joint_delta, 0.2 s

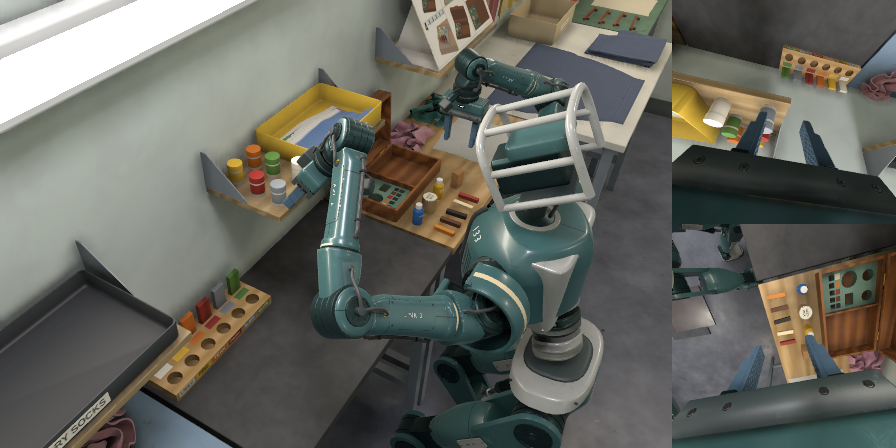R joints 135 69 -94 117 -57 116 -35, 311 -304 1082, 0 -1 -100, 100 -1 0, 58. L joints 129 51 -76 102 95 -107 51, 439 249 1206, 57 1 -82, -1 100 1, 47. Torso joints 286. Base. Camera -134 1045 1958, 40 -65 -65, -85 -52 0

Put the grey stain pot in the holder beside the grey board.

R500500500500501500500500 L495438493429477509487500 B500500500
